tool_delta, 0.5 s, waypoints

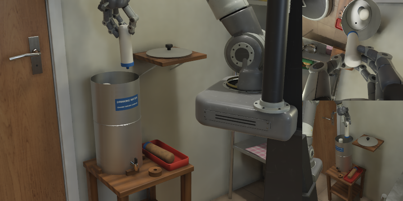R -114 263 1678, 21 93 29, -83 1 56, 42, tips 0 -33 175, 30 21 178, 0 33 178, -30 11 177. Base. Camera 1356, -1 32 95, 100 3 0

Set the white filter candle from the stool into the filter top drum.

R497521502500500502485t500523492i500484494m500485496r500493497 B500500500
